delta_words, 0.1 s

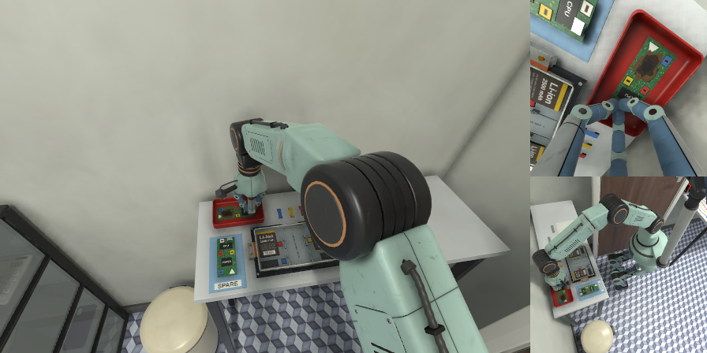R -44 564 465, -3 100 -3, -14 3 99, 1, tips 0 -8 147, 7 4 147, -8 4 147. Base. Camera 1390, 0 68 73, 100 0 0

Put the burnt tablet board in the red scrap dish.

R right 0 tipaway 0 close 1t500507496i491495494m509495495 B500500500
